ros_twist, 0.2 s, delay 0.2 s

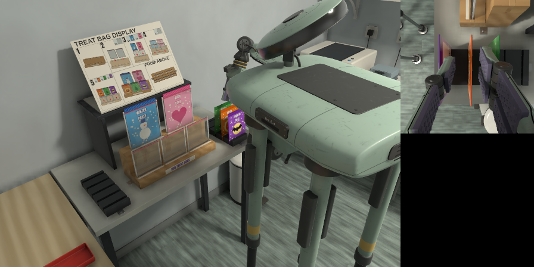R 614 -83 217, -10 42 -90, 98 22 0, 30. Base. Camera -517 619 862, 77 -37 -53, -46 -88 -6

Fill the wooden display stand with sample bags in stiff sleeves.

twist: {linear: {x: 0.000, y: 0.000, z: 0.000}, angular: {x: 0.00, y: 0.00, z: 0.00}}
gripper: {position: 0.030}
cmd_vel: {linear: {x: 0.000, y: 0.000}, angular: {z: 0.00}}
